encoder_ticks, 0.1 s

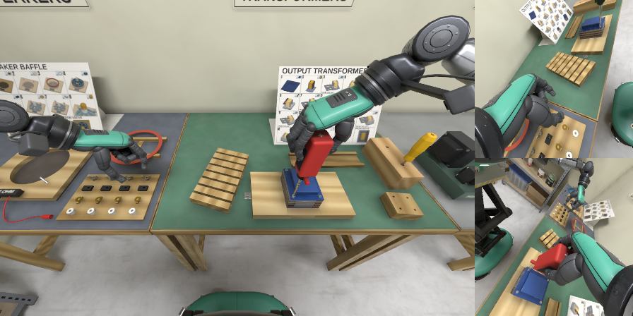R joints 79 68 -61 118 116 -77 -41, 382 -160 249, -1 0 -100, 0 100 0, 36, tips 14 21 124, 21 72 126, 4 73 125, -12 66 122, -28 67 109. L joints 9 57 8 121 85 -83 -14, 402 264 165, -12 -12 -99, -71 70 1, 26, tips 15 -18 125, 15 -75 126, 6 -43 74, -10 -40 66, -22 -39 60. Torso joints 281. Base. Head 0 42. Camera 121 0 515, 68 0 -73, 0 -100 0
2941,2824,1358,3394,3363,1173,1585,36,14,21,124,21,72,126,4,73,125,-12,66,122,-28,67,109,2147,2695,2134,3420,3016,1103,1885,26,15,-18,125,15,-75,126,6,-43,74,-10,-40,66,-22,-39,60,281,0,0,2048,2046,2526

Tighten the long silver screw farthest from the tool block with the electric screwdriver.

2935,2827,1357,3397,3360,1179,1581,21,17,53,114,20,52,120,4,60,120,-12,66,122,-28,67,109,2147,2695,2134,3420,3016,1103,1885,26,15,-18,125,15,-75,126,6,-43,74,-10,-40,66,-21,-39,60,281,0,0,2048,2046,2526
